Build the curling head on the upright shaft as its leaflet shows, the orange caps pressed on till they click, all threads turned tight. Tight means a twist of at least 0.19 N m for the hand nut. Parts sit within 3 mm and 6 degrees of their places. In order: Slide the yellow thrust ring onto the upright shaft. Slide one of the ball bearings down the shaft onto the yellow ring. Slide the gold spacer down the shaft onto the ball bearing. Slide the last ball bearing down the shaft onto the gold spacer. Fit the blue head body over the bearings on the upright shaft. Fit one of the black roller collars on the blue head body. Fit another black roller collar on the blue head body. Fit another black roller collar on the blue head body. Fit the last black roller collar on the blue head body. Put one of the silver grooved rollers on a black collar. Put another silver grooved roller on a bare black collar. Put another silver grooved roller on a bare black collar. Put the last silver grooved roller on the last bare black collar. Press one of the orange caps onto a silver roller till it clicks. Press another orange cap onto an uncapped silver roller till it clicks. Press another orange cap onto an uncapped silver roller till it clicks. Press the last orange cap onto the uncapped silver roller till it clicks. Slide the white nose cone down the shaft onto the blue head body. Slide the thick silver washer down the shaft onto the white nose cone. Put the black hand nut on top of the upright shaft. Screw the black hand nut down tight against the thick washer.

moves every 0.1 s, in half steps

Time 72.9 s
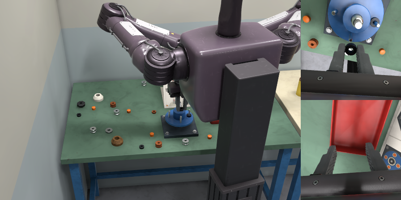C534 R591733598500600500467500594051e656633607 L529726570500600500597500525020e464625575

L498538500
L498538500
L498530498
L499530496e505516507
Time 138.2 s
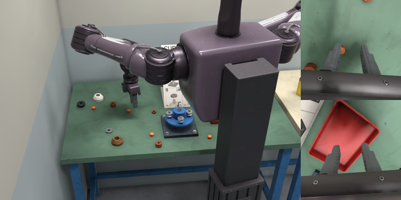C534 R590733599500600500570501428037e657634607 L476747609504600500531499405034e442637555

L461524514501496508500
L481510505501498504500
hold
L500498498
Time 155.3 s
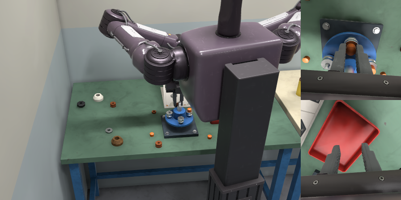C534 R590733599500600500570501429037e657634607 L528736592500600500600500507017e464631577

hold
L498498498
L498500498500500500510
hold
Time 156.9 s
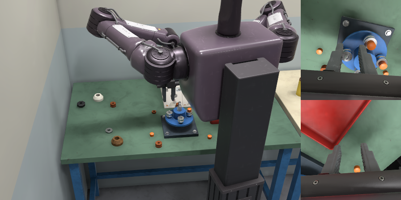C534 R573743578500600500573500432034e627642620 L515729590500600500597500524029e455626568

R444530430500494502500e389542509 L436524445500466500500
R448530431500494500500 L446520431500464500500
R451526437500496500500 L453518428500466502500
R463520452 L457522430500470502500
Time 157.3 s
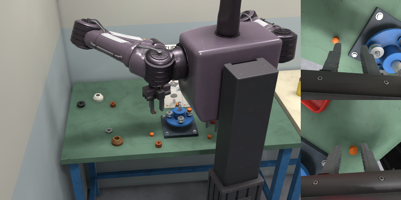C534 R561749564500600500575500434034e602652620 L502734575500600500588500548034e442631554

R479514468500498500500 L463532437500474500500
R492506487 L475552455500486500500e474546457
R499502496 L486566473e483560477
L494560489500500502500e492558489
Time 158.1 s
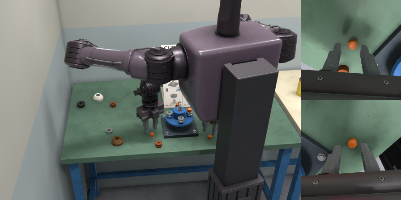C534 R559751561500600500576500435034e596655618 L497750567500600500583500556034e436646544

L502498498
hold
hold
R504500499 L504498501
R506500499 L506498501
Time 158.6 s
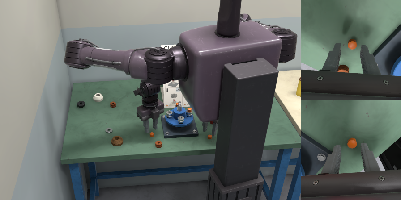C534 R559751561500600500576500435034e596655618 L497750567500600500583500556034e436646544

hold
hold
hold
L504514499
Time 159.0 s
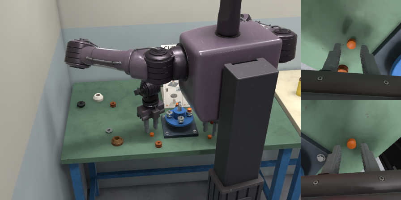C534 R560751561500600500576500435034e596655619 L497750567500600500583500556034e436646545

L507530497
L505528497
L502520498500500500466
L502512498
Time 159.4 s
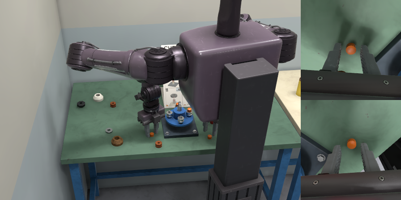C534 R560751561500600500576500435034e596655619 L498756567500600499583500556034e437649546

L502504498
L504500499
hold
hold
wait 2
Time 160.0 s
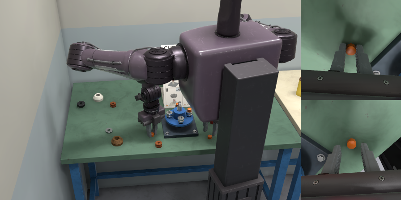C534 R560751561500600500576500435034e596655619 L498757567500600500583500556017e437650546

L502474498
L504446501
L511430508500496500500
L522428514500492500500e507462519
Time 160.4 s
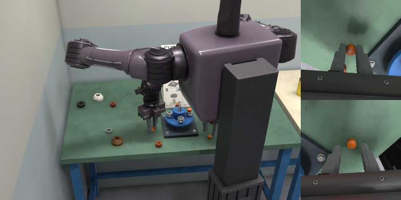C534 R560751561500600500576500435034e596655619 L499747568501600500582499557017e437645545

L528442517500482502500
L528460517500470502500
L528468517500466500500
L528470517500466500500
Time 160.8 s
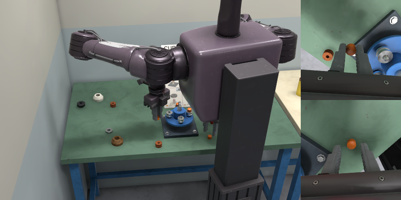C534 R560751561500600500576500435034e596655619 L505737572500600500569500572017e440640552

L526470516500466500500
L528470517500466500500e520472529
L528470517500466500500e529464533
L527470519500468500500e528468529
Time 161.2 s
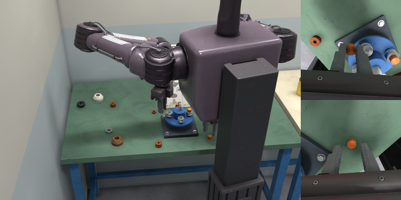C534 R560751561500600500576500435034e596655619 L510730576500600500548500588017e445634558

L528470517498468500500e524468524
L526470514500468500500e527464523
L522476512500474500500e521474518
L519482509500482500500
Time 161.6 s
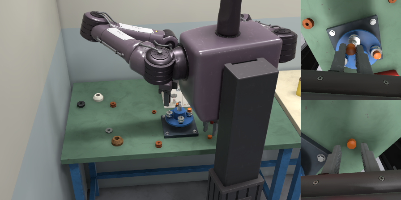C534 R560751561500600500576500435034e596655619 L515724579500600500526500596017e450627563

L513498508
L508512503500498500500
L504510501
hold
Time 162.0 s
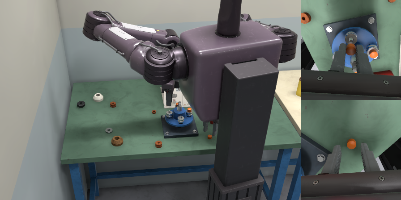C534 R560751561500600500576500435034e596655619 L517725581500600499522500597017e452628565

hold
hold
hold
R502514498 L502520498
R503528496 L503540496
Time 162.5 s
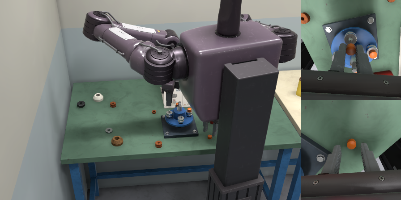C534 R560752561500600500576500435034e596656618 L517727581500600500522500597017e452629566

R503526496 L503540496
R500518498500500502466 L502530498
R500512498 L502524498
L501520496
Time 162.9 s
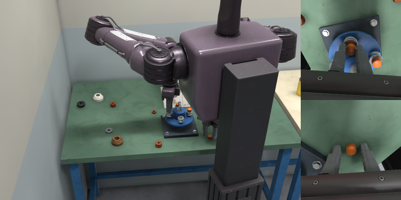C534 R560756561500600500576500435034e597659618 L517734581500600500523500597017e453634568

R502502498 L501518496
L502516498
hold
hold
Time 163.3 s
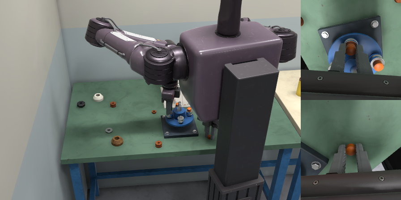C534 R560757561500600500576500435017e597659618 L517736581500600500523500597017e453636568

L503504496
L503498496
L503494496
L503490496
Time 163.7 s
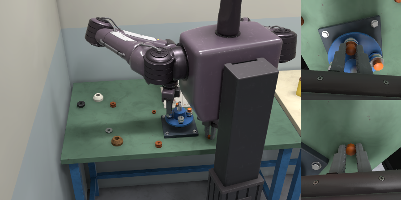C534 R560757561500600500576500435017e597659618 L517736581500600500522500597017e453635568

hold
hold
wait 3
R501500496
hold
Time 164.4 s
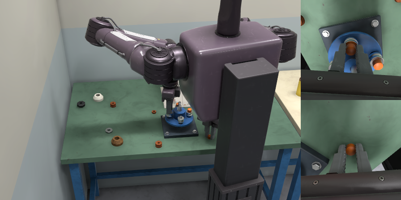C534 R560757561500600500576500435017e597659618 L517735580500600500523500597017e453635568

hold
hold
hold
L500498498
L500502498500500500510
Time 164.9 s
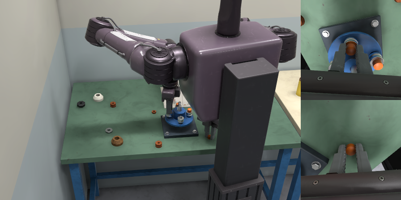C534 R560757561500600500576500435017e597659618 L517735580500600500523500597017e453635568

R500500498
hold
R500500498
hold
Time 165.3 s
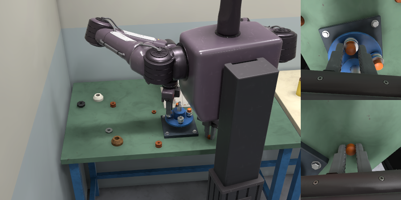C534 R560757561500600500576500435017e597659618 L517736580500600500522500597027e452635568

hold
R500496498 L502494498
R496476499 L500474500e501480496
R489456502500498500500 L495456503e492468487
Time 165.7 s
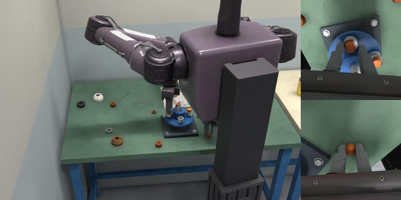C534 R559753561500600500576500435017e596658618 L517732581500600500523500597027e452633567

R473448506500486500500e477452502 L482464511e483476479
R456446511500476500500e460426496 L464484525500500502540
R447446514500468498500e464428498 L439502541501504504500
R445446515500464500500e475442494 L421514552503506507500
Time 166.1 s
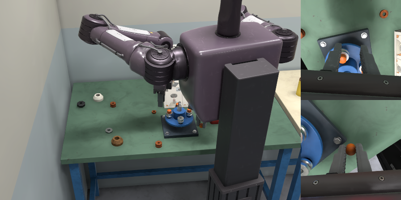C534 R551743563500600500586500448017e589645618 L509729586498600500524500597032e448630562

R445444517500464500500e474432488 L416520557503506507500
R445444517500464500500e476430486 L417520560503506507500
R445446513500464500500e483446489 L416520559505508509500
R449448514500466500500e486460488 L416518559505508509500
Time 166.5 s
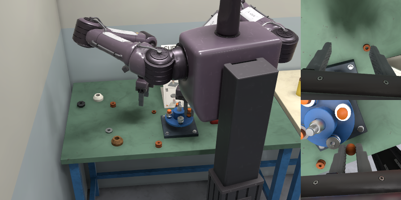C534 R536729568501600500597499477017e584631615 L487735602493600503530500595067e444631557

R457454513500472500500 L416520557503506509500
R466466509500480502500 L416520557503506509500
R479490505500490502500 L417518560505506509500
R491508503 L417518560505506509500e503524509
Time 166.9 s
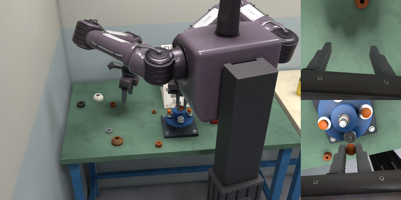C534 R529724570500600500599500490017e581626613 L467739615487599505534500594067e444632557

R500510500 L417520560505508509500
L416520559503508509500e509530518
L417518560503506509500e513530520
L418518558505506509500
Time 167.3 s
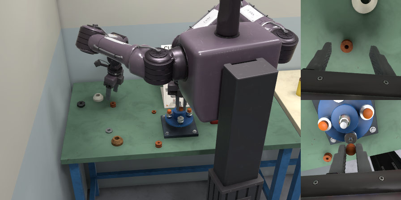C534 R529726570500600500599500490017e581627613 L448744629481598508539500592067e445639560

L420518556505506507500
L424516555503506507500
L442512543503506507500
L463506528503504505500
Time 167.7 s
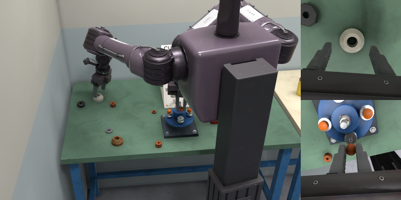C534 R529725570500600500599500490017e581627613 L432748640478597510543500590067e451644566

R502498498 L484502512
hold
hold
hold
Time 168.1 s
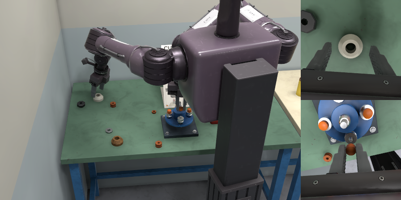C534 R529725570500600500599500490017e581627613 L431748641477597511544500590067e452645567

hold
L502498498
hold
hold
R504498499
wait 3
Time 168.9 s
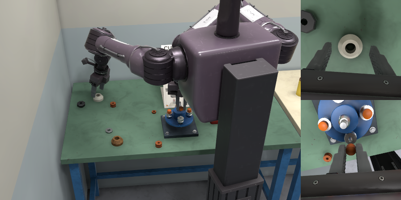C534 R529725570500600500599500490017e581627613 L431748641477597511544500590067e452645567

R502520498 L505516497
R500540498 L507534495
R500540498 L505536497
R502530500 L502526500500500502460
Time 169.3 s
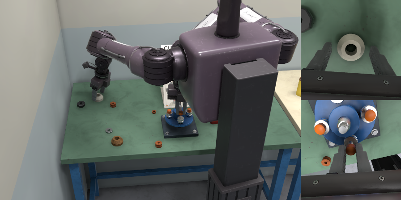C534 R529732570500600500599500490017e580631613 L431754641477597511544500590067e453649569

R504524499 L503514496500500502460
R506520499 L505504497502500500460
R504518499e496504499 L503500496
R504516501
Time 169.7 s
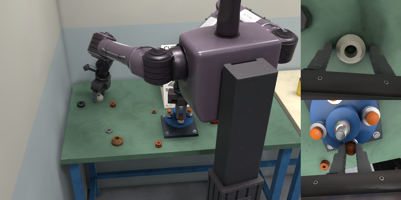C534 R529736570500600500599500490017e579633613 L431757641477597511544500590059e454650569

R504514501 L502498498500500500460
L502498500500500500490
R504506501 L502498500500500500490
R504498501 L502498498500500500490
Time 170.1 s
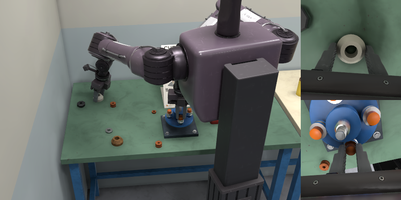C534 R529736570500600500599500490017e579633613 L431757641477597512544500590049e454650569

R504494501
R504492501
R504492499
R502494498502500500500
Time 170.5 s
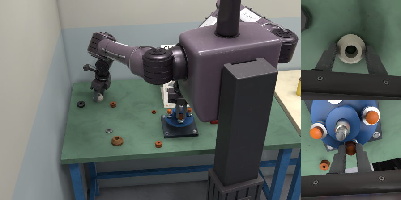C534 R529736570500600499599500490017e579633613 L431757641477597512544500590049e454650569

hold
R502496498
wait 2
L502498498
hold
R502498498
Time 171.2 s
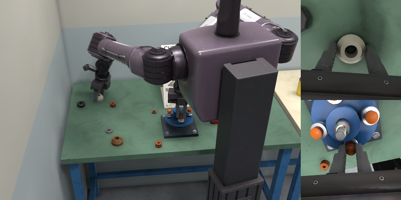C534 R529736570500600500599500490017e579633613 L431757641477597511544500590049e454650569

R502502498500500500510
hold
hold
hold
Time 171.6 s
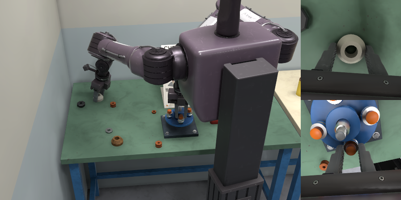C534 R529736570500600500599500490027e579633613 L431757641477597512544500590049e454650569

R502494498 L503496496
R502472498 L507478495
R504446499 L516460490
R512432504 L538458476500492500500
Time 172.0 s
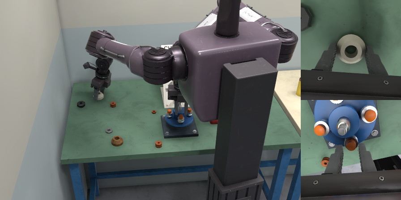C534 R529730570500600500599500490027e580629613 L433753640477597512544500590049e452647567

R522432512e538442504 L563464460500482500500
R542450527e554436505 L581466450498476502500
R560474542e573460514 L588466445498472500500
R575494552e588486520 L592466444498472500500
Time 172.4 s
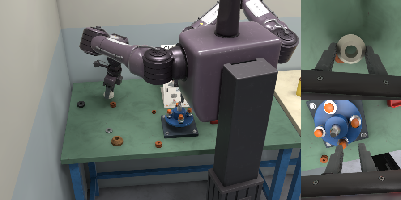C534 R536719575500600500599500490027e592618615 L446746632475597508530500595049e448642563

R580506559 L592466444498472500500
R582516560 L590466444498470500500e509488509
R582524558 L590466444500470500500e519466519
R580526557e599524504 L592466442500470500500e531452531
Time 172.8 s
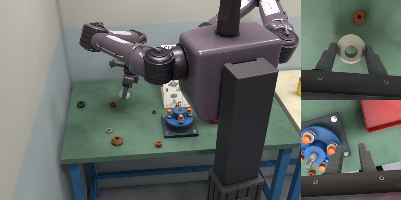C534 R553721588500600500599500490027e615619618 L466739620474597503509500600049e448637564

R580526555 L592466442498470500500e539450533
R582526556 L592466442498470500500e545452534
R580526557 L592464442498470500500e550450532
R576526557 L592466442498470500500e558446532
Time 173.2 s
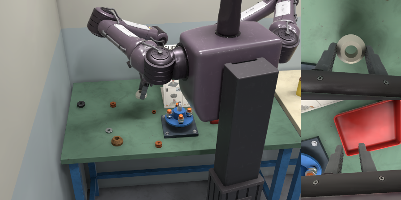C534 R573728603500600499599500490027e636623615 L489730606474597496483499599049e457625570

R571522552e579530474 L592468442498470500500e560450528
R556516539e564536478 L590466442498470500500e561456524
R539512524e541532484 L590466444498470500500e561460522
R516506513e517518493 L590466444498470498500e560464518
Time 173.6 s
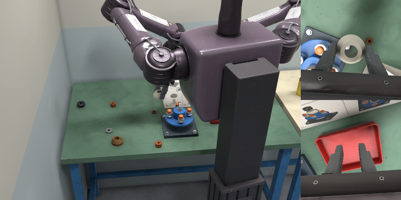C534 R586733613500600500599500490027e651630610 L509723593475596490461499592049e470614575

L588468443498472498500e559468513
L577472450498476498500e553470509
L561480459498482500500
R498498498 L538498476500490500500
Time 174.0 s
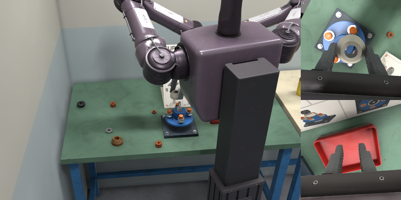C534 R586733613500600500599500490027e652631610 L526717583478597486445500584049e481608577

L518514489
hold
hold
L499500496
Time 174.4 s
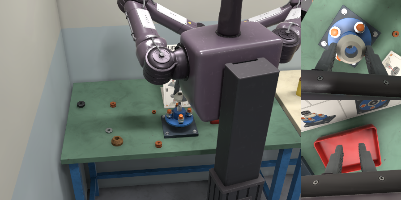C534 R586733613500600500599500490027e652631610 L528719582478597486444500583049e483610579

hold
hold
hold
R498498498 L496498497
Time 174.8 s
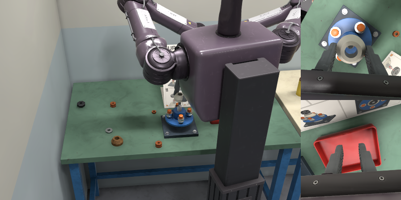C534 R586733613500600500599500490027e652631610 L529719581478597486444500583049e483610579

R496498497
L496500497
hold
R498498498
hold
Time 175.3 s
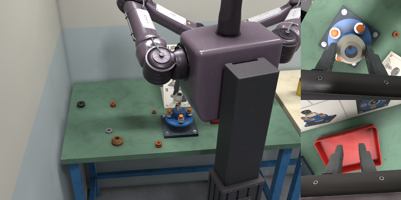C534 R586733613500600500599500490027e651631610 L528719581478597486444500583049e483610579

L499508496500500500504
L501526496
L501540496
L499544496
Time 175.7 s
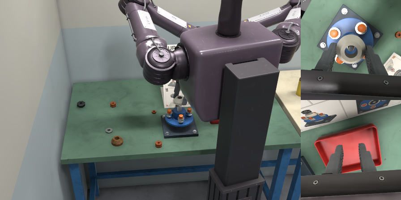C534 R586733613500600500599500490027e651631610 L528724581478596485444500583050e484614581

L500542498
L498540498
L499528496
hold
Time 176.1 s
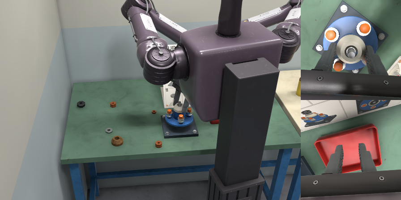C534 R586733613500600500599500490027e651631610 L528733581478596485444500583050e486620584

L498500498
L498500498
hold
L498498498500500500510
hold
